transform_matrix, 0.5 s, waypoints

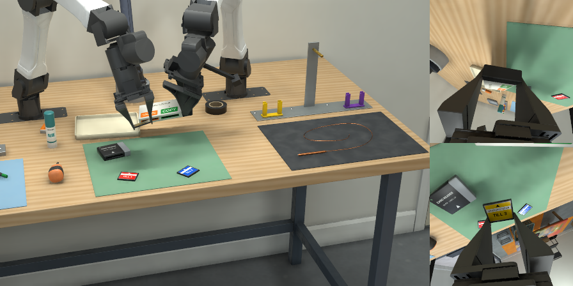R 381 -40 893, 32 22 -92, 5 97 25, 42. L 294 93 888, -28 -39 -87, 95 -23 -21, 59. Camera 1952 -297 1634, -86 24 -45, 27 96 1
right matrix: -0.946 0.047 0.321 0.381 0.124 0.967 0.222 -0.040 -0.300 0.250 -0.921 0.893; gripper: 0.042
left matrix: 0.121 0.951 -0.284 0.294 0.890 -0.231 -0.392 0.093 -0.438 -0.205 -0.875 0.888; gripper: 0.059

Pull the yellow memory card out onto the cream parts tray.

right matrix: -0.940 -0.020 0.341 0.275 0.019 0.994 0.111 -0.076 -0.341 0.110 -0.934 0.884; gripper: 0.032
left matrix: 0.242 0.949 -0.203 0.379 0.779 -0.315 -0.542 0.091 -0.579 -0.027 -0.815 0.834; gripper: 0.049
